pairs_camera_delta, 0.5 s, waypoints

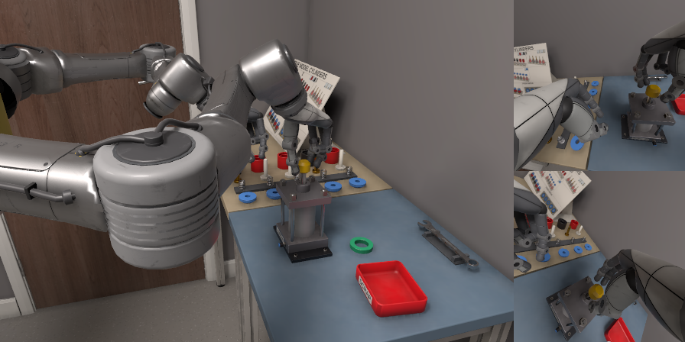R 97 -15 773, 3 91 42, 74 -30 60, 41, tips 14 22 134, 26 79 135, 7 79 135, -11 43 71. L -1 -37 866, 29 95 8, -78 28 -57, 4, tips 16 -35 133, 17 -64 135, 7 -47 80, -11 -44 71. Base. Camera 500, -2 -91 -42

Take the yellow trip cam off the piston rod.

R: position x=-1 y=+0 z=+0 grip=-8 thumb thumb_x=+0 thumb_y=+2 thumb_z=+0 index index_x=+0 index_y=-5 index_z=+0 middle middle_x=+0 middle_y=-7 middle_z=+0 ring ring_x=+0 ring_y=+0 ring_z=+1 | L: grip=+2 thumb thumb_x=+0 thumb_y=+1 thumb_z=+1 index index_x=-1 index_y=-3 index_z=+1 middle middle_x=+0 middle_y=+0 middle_z=+1 ring ring_x=+0 ring_y=+0 ring_z=+0
